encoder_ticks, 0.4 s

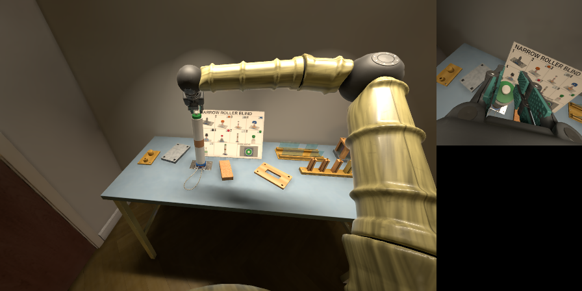R joints 125 31 74 106 70 76 84, 830 -44 370, 75 -7 -66, -11 -99 -1, 30. Torso joints 612. Head -11 34. Camera 137 -17 610, 81 -16 -56, -19 -98 0
3465,2406,2889,3254,2846,2909,3006,30,612,1923,2434

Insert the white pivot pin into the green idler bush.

3497,2412,2902,3298,2869,2938,3030,70,612,1923,2434
